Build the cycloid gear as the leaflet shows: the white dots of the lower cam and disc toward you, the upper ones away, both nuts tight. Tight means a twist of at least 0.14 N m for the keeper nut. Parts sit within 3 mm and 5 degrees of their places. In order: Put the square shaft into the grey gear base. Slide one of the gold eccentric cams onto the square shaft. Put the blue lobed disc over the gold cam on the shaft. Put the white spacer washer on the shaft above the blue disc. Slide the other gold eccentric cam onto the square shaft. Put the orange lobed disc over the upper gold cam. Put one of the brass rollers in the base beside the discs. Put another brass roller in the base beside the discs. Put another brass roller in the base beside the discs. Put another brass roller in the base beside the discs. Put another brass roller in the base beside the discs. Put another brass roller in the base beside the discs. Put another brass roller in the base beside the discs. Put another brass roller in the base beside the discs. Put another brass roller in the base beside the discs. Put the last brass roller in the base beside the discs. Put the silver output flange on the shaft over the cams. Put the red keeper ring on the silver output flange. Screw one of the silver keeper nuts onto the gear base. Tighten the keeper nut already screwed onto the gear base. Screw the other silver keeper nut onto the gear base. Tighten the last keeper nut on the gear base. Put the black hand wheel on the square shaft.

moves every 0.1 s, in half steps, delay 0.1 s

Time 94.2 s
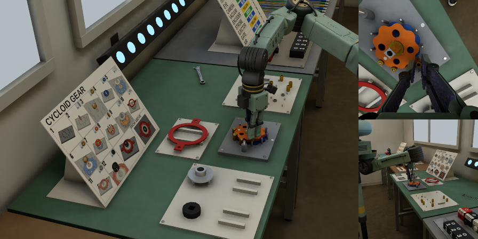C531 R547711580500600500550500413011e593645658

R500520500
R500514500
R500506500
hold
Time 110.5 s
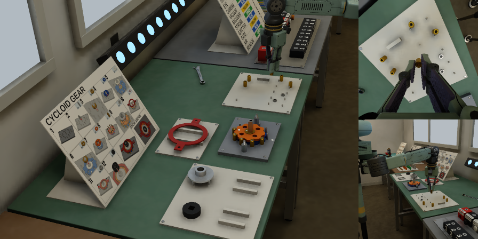C531 R577701676500600501561501420011e666652673

R481498392e471486503
R479498386e460488505
R480498388e451486505
R479500386e444480503
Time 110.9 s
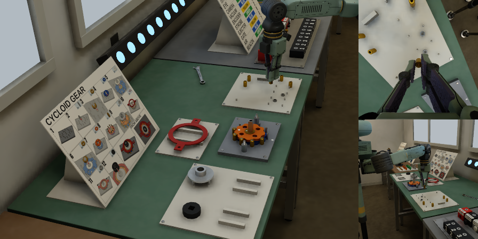C531 R573700654500600501561501420011e660648673

R480498388e438478501
R480498388e431478499
R478498385e418474494
R478500388e413474488
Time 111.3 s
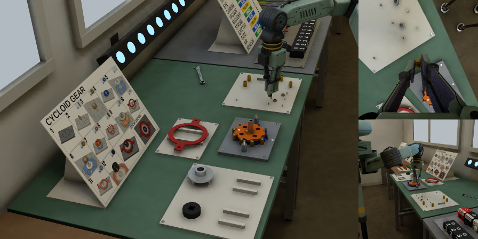C531 R568700629500600501561501420011e646643674

R479498386e407472480
R479498389e399494481
R480498396e395512479
R482504408
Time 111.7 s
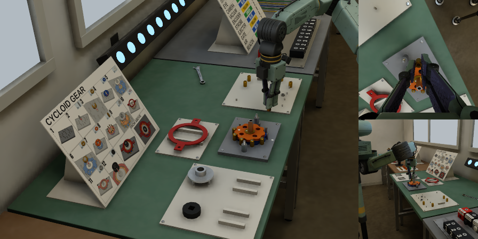C531 R563699604500600501561501420011e625638670

R488518437
R494534463
R497536484
R499530496
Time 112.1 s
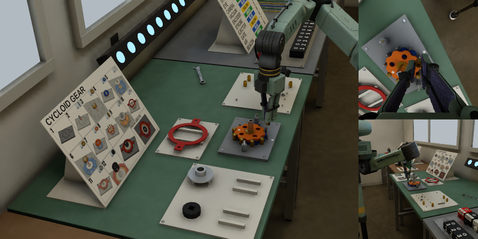C531 R561703589501600501561500420011e609640665

R500516500
hold
hold
R500500500
